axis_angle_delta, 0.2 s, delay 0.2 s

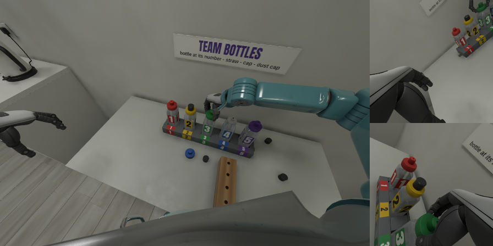R 493 -202 193, 0 1 -100, 98 20 0, 44, tips 15 15 124, 22 73 125, 5 75 125. L 397 373 293, 0 0 -100, -90 43 0, 85, tips 15 3 124, 21 -97 125, 4 -97 125. Base. Camera 127 -13 621, 61 -11 -78, -18 -98 0

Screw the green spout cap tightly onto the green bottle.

right position: 0.3 -0.3 -0.2; rotation: 0.00 0.01 -1.00 48.7; gripper: 2.9; thumb: 0.1 2.7 -0.6; index: -0.1 -1.7 -0.4; middle: 0.0 -1.0 -0.2
left position: 0.0 0.0 0.0; gripper: 8.5; thumb: 0.0 0.0 0.0; index: 0.0 0.0 0.0; middle: 0.0 -0.1 0.0
base: 0.0 0.0 0.0
